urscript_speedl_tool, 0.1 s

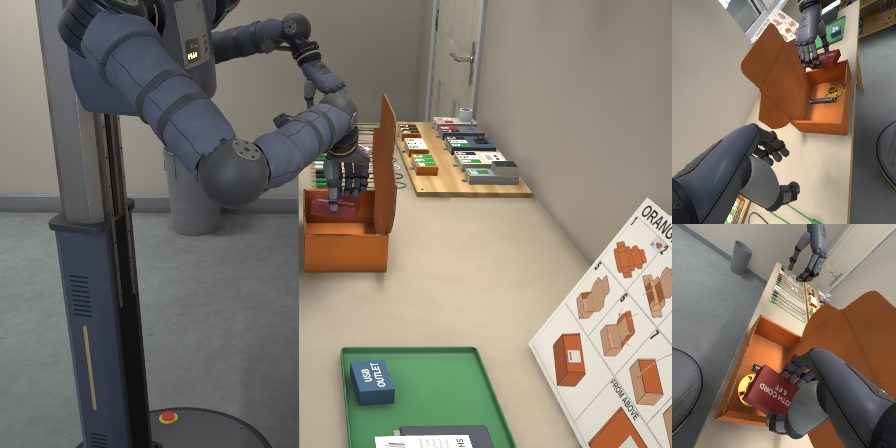R 17 526 1336, 0 100 0, 22 0 98, 50, tips 15 12 124, 21 77 126, 4 77 126, -13 77 122, -28 90 109. L -22 468 1687, 0 100 1, -72 0 70, 38, tips 15 -20 124, 21 -74 125, 4 -74 125, -13 -74 122, -27 -76 109. Base. Camera 1505, 1 40 92, 100 -3 0

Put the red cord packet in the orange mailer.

speedl(in_tool([0.027, 0.233, -0.001, 0.02, 0.02, -0.54]), a=5) # right
rq_move(160) # right
set_thumb([0.000, 0.000, 0.000]) # right
set_index([0.000, 0.000, 0.000]) # right
set_middle([0.000, 0.000, 0.000]) # right
set_ring([0.000, 0.000, 0.000]) # right
set_little([0.000, 0.000, 0.000]) # right
speedl(in_tool([0.000, 0.000, 0.000, 0.00, 0.00, 0.00]), a=5) # left
rq_move(154) # left
set_thumb([0.000, 0.000, 0.000]) # left
set_index([0.000, 0.000, 0.000]) # left
set_middle([0.000, 0.000, 0.000]) # left
set_ring([0.000, 0.000, 0.000]) # left
set_little([0.000, 0.000, 0.000]) # left
set_base([0.000, 0.000, 0.00])
